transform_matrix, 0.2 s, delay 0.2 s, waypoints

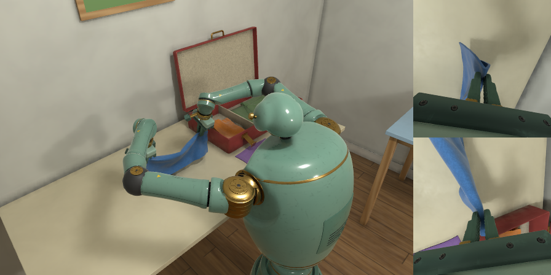R 614 -54 180, 31 -2 -95, 95 -3 31, 11. L 625 263 179, 30 0 -95, 95 -3 30, 8. Base. Camera -373 741 1037, 63 -53 -57, -67 -74 -4
right matrix: 0.038 0.949 0.312 0.614 0.999 -0.032 -0.022 -0.054 -0.010 0.313 -0.950 0.180; gripper: 0.011
left matrix: 0.032 0.952 0.304 0.625 0.999 -0.035 0.005 0.263 0.015 0.303 -0.953 0.179; gripper: 0.008
base: 0.000 0.000 0.000

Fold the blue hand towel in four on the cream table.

right matrix: 0.037 0.935 0.353 0.630 0.999 -0.033 -0.017 -0.054 -0.004 0.354 -0.935 0.166; gripper: 0.006
left matrix: 0.031 0.942 0.333 0.639 0.999 -0.034 0.002 0.264 0.013 0.332 -0.943 0.164; gripper: 0.007
